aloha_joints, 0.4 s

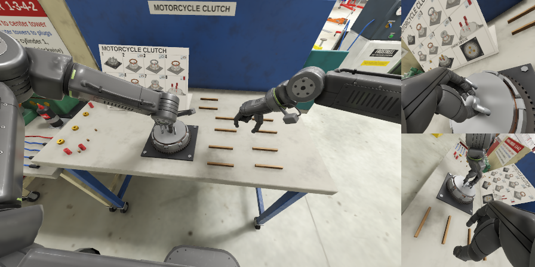R joints 109 50 -108 109 110 -46 -18, 487 -102 153, 1 0 -100, 34 94 1, 27, tips 13 12 105, 12 66 105, 5 37 62, -8 34 55, -18 33 50. L joints 117 32 -133 114 63 -70 120, 528 174 78, 1 0 -100, -85 -53 -1, 15, tips 13 -25 104, 20 -52 105, 5 -52 105, -8 -36 47, -18 -35 43. Torso joints 690. Base. Camera 131 8 508, 66 7 -75, 10 -99 0
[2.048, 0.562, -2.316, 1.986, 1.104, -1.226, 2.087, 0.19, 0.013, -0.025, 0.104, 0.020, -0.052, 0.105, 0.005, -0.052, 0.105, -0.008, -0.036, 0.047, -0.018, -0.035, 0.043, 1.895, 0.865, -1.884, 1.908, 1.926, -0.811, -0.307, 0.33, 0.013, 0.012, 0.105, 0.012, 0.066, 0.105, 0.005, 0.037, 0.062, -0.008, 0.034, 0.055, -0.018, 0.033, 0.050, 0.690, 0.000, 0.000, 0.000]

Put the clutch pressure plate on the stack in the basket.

[2.045, 0.558, -2.317, 1.980, 1.113, -1.223, 2.073, 0.26, 0.013, -0.021, 0.105, 0.019, -0.055, 0.106, 0.005, -0.055, 0.105, -0.008, -0.036, 0.047, -0.018, -0.035, 0.042, 1.895, 0.866, -1.884, 1.907, 1.927, -0.812, -0.308, 0.33, 0.012, 0.012, 0.105, 0.012, 0.066, 0.105, 0.004, 0.037, 0.062, -0.008, 0.034, 0.055, -0.018, 0.032, 0.050, 0.690, 0.000, 0.000, 0.000]
